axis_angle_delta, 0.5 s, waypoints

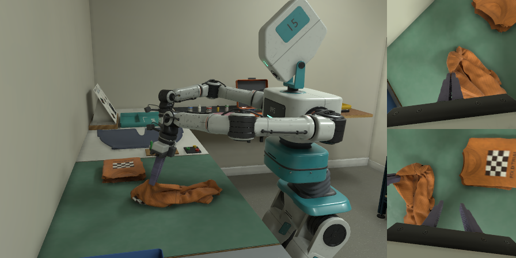R 574 -215 939, 11 14 -99, 3 -99 -13, 52. L 629 20 904, 31 0 -95, -46 -87 -15, 3. Base. Camera 677 1196 1416, -17 -95 -25, -99 17 1

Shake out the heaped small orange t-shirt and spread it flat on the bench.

right position: 0.9 2.7 -0.8; rotation: -0.73 -0.62 -0.28 1.7
left position: -0.7 3.8 -0.5; rotation: 0.36 0.11 -0.92 15.8; gripper: 0.5
base: 0.0 0.0 0.0
